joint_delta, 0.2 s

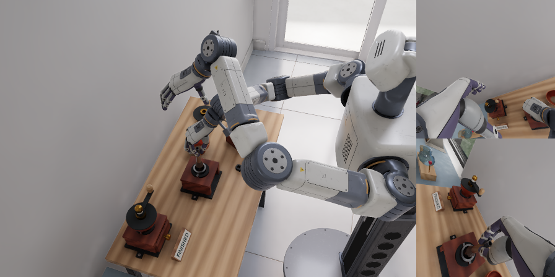R joints 47 32 -44 102 40 -77 24, 604 -127 207, 3 1 -100, 92 38 3, 6, tips 15 35 124, 24 51 125, 5 61 125, -10 43 56, -22 42 51. L joints 111 5 -74 69 70 -98 60, 608 -48 545, 0 0 -100, -100 0 0, 96, tips 15 12 123, 21 -106 124, 4 -106 125, -13 -107 122, -28 -104 102. Torso joints 780. Base. Camera 444 772 1333, 9 -65 -76, -100 -7 -6

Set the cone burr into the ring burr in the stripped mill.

R470503495498474535505494t499515495i499496499m500488494r500500500l500500500 L500500500501500500501500 B500500500
